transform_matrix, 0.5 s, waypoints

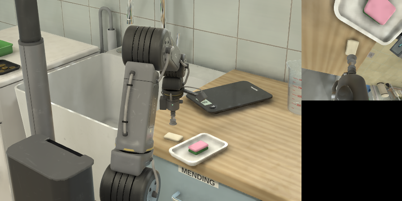R 454 182 54, 0 0 -100, -83 -56 0, 40. Camera -656 -692 789, 68 60 -42, 65 -76 -2
matrix: 0.560 -0.828 -0.002 0.454 -0.828 -0.560 0.004 0.182 -0.004 -0.001 -1.000 0.054; gripper: 0.040

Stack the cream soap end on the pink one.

matrix: 0.561 -0.828 -0.002 0.455 -0.828 -0.561 0.003 0.181 -0.004 0.000 -1.000 0.008
